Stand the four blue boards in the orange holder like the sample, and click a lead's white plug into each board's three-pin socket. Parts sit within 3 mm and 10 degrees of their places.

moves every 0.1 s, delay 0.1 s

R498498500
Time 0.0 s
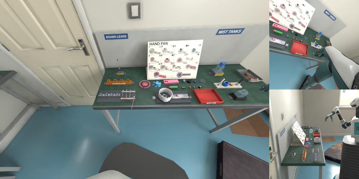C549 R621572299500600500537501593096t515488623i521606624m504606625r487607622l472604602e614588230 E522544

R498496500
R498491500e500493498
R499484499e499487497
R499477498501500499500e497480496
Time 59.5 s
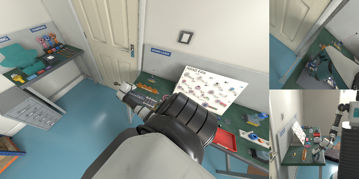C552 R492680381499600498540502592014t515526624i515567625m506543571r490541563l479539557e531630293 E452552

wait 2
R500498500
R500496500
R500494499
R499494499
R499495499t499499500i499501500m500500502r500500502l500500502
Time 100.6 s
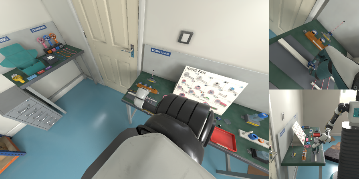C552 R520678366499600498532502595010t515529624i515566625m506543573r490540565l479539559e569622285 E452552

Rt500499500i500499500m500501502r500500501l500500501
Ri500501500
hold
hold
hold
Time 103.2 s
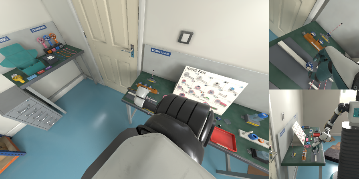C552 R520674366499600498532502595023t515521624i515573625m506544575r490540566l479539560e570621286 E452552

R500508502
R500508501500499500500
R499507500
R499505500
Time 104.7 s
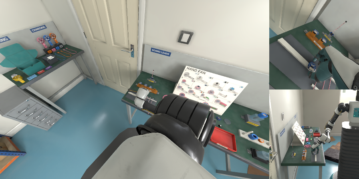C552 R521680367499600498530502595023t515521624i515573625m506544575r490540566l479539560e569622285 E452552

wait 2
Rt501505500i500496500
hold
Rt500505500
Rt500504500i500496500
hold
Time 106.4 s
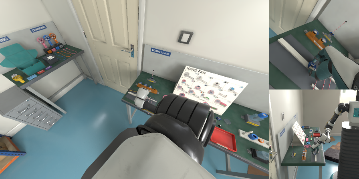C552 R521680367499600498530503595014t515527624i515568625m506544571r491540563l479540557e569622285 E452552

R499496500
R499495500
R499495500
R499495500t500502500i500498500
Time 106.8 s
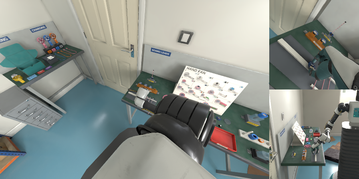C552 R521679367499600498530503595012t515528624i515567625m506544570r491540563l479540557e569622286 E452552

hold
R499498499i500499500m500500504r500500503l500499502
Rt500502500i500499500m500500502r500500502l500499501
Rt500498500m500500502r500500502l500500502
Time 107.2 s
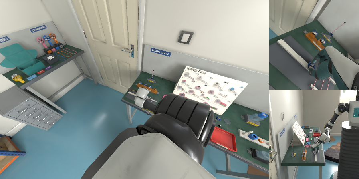C552 R521678367499600498530503595010t515530624i516566625m506544572r491540564l479539558e570621286 E452552

Rm500500501l500500501
Rl500500501
hold
hold
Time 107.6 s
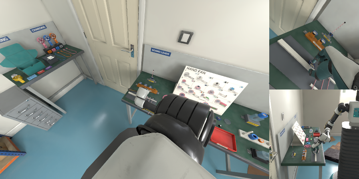C552 R521678367499600498530503595012t515528624i516565625m507544574r491540565l479539559e570621286 E452552

hold
R499500500
R499502500
R499503500
R499502500
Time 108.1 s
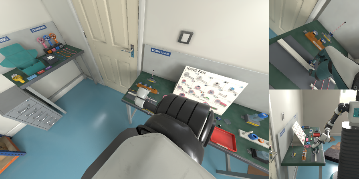C552 R521679367499600498530503595012t515528624i516565625m507544574r491540565l479539559e569622286 E452552

R499501499
hold
hold
R499499500
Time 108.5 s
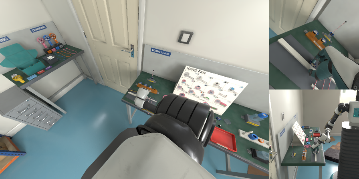C552 R521679367499600498530502595012t515528624i516565625m507544574r491540565l479539559e569622285 E452552

hold
hold
Rt500492500i500508500
Rt500490500
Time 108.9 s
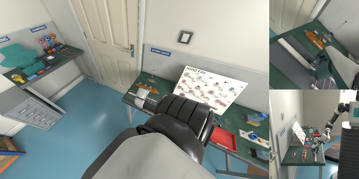C552 R521680367499600498530503595012t515528624i516565625m507544574r491540565l479539559e569622285 E452552

Rt500492500
Rt500498500i499502500
Rt500501500
hold
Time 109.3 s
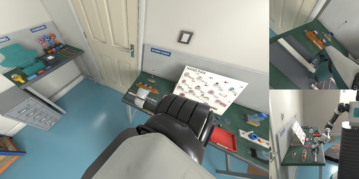C552 R521680367499600498530502595024t515519624i515573625m507544574r491540565l479539559e569622285 E452552

hold
R499496499
R499493499
R499490500
R499488500
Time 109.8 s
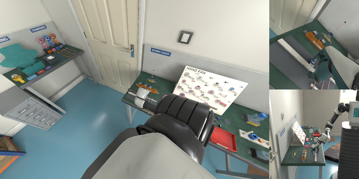C552 R521678367499600498530503595024t515520624i515573625m507544574r491540565l479539559e569622285 E452552

R499488500
R499491500
R498494500
hold
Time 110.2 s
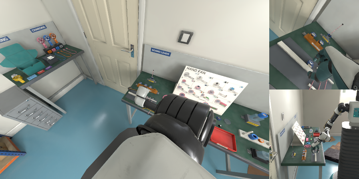C552 R521674367499600498530502595024t515520624i515573625m507544574r491540565l479539559e571620287 E452552

hold
R499499500
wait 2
R502499497496503502500
R505499494491507504500
R508500492487510505500
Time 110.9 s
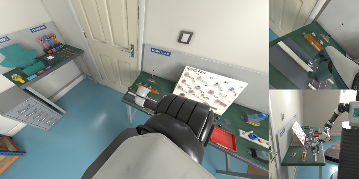C552 R521674366498600496531504595024t515520624i515573625m507544574r491540565l479539559e572619288 E452552

R509501492485511506500
R508502493487509505500
R505503495491507503500
R502506496
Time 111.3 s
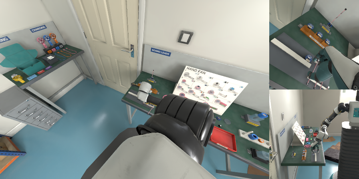C552 R524675363489597479543524587024t515520624i515573625m507544574r491540565l479539559e578612296 E452552

R499508498498501501500
R498507500
R497505502500500500500
R495502503
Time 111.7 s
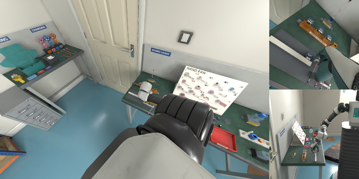C552 R525678362487596475545529585024t515520624i515573625m507544574r491540565l479539559e578612296 E452552

R494500503
R493499503
R493499504
R493499504
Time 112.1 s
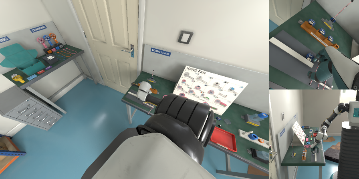C552 R523679363487596475545528585023t515520624i515573625m507544574r491540565l479539559e574615296 E452552

R492498504
R493498503
R494498503
R497496501
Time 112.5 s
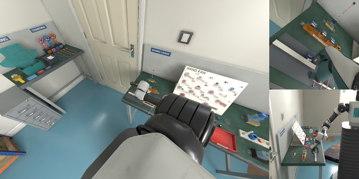C552 R520679365487596475545528585023t515520624i515573625m507544574r491540565l479539559e571617296 E452552

R499492500
R500485500
R499481501
R498479502
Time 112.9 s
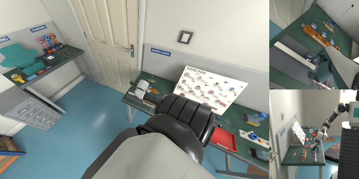C552 R520676365487596475545528585023t515520624i515573625m507544574r491540565l479539559e572616297 E452552

R497480503
R498486502
hold
hold
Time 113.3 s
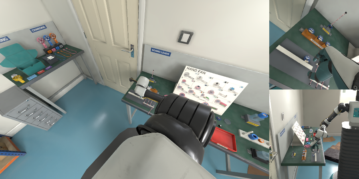C552 R520669366487596475545528585023t515520624i515573625m507544574r491540565l479539559e575612301 E452552

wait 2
Rt500499500i500502500
Rt500493502i500510502
Rt500481501i500521501
Rt500473499i500527498
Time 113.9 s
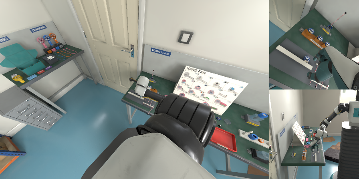C552 R520669366487596475545528585032t515515625i515580627m507544574r491540565l479539559e575612301 E452552

Rt500476497i501521497
hold
hold
hold
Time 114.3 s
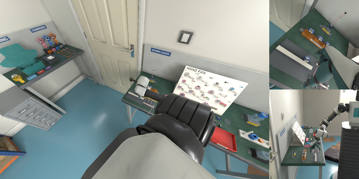C552 R520669366487596475545528585071t515489623i515605624m507544574r491540565l479539559e575612301 E452552

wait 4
R498494500500499500500t500515502i499491502
R498490500501497500500t500516499i499489501
R498490501502491500500t500515496i500487500
R499494501502486501500t500510490i500489493
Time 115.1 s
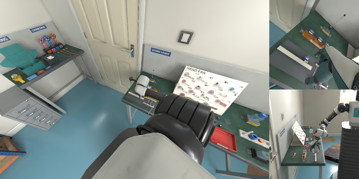C552 R519667367488596476543527586052t515502624i515595625m507544574r491540565l479539559e576611302 E452552

R499498502503482501500t501511485i500487486
R498500502504481501500t501511487i501488484
R498502502504481501500t501506492i501495491
R498501502504481501500t500503497i501497495
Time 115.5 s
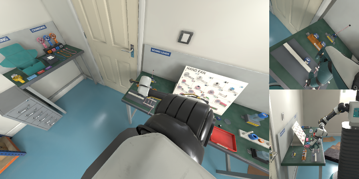C552 R519667368493597478516523596029t516517607i516578609m506544574r491540565l479539559e582604304 E452552

R498502502504480501500i500498498
R498501502504480502500t500503499i501496498m500500498r499500498l500500498
R498502502503481502500t499500500i500499500m500500501r499500501l500500501
R498502502503481501500r500500501l500500501
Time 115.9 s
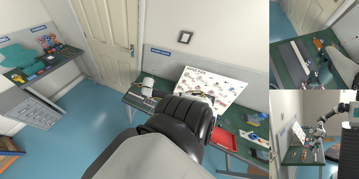C552 R519668369496598481489518598025t516519606i517575607m507544573r490540565l479539559e587597306 E452552

R498502502504481501500t500499500
R498501502504480501500i500501500
R498501502504480501500
R498501502504481501500
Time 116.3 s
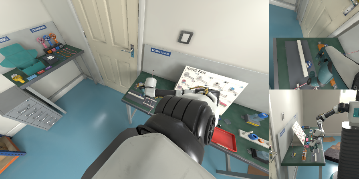C552 R519669370500599485466514593027t516518606i516576607m506544575r490540566l478539560e589593307 E452552

R498501502504481502500
R498501502503481502500
R499501502503481501500
R499502502504481501500
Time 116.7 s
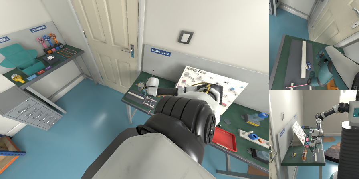C552 R518670371501599490442509581027t516518606i516576607m506544575r490540566l478539560e590588310 E452552

R499502502504480501500
R499501502504480501500
R498500502504481501500
R499501502504481501500
